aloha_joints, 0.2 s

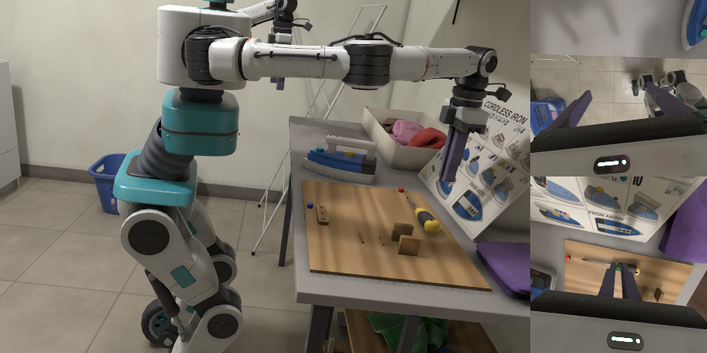R joints 96 29 -94 53 -85 92 -149, 613 -268 129, 0 1 -100, -12 -99 -1, 14. L joints 109 85 -82 128 -71 109 -133, 299 356 211, 0 0 -100, 0 -100 0, 128. Torso joints 301. Base. Camera 30 -1151 451, 16 92 -36, 99 -13 10
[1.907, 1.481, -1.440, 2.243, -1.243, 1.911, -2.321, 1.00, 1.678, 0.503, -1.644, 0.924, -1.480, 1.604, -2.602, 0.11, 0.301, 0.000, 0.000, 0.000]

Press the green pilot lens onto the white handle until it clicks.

[1.907, 1.481, -1.440, 2.242, -1.244, 1.911, -2.322, 1.00, 1.727, 0.487, -1.628, 1.011, -1.459, 1.661, -2.471, 0.00, 0.301, 0.000, 0.000, 0.000]
